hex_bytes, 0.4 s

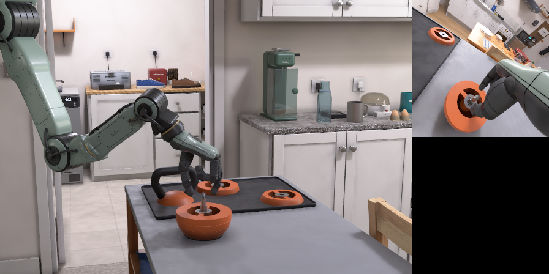R -11 405 1417, 2 100 0, 100 -2 4, 25, tips 20 25 149, 20 87 150, 8 52 87, -13 48 78. Camera 529, 0 18 98, 100 0 0

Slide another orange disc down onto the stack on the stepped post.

B8389E7387F57FB81FC727FE7CD8087F98238057F48078187FD7FD813
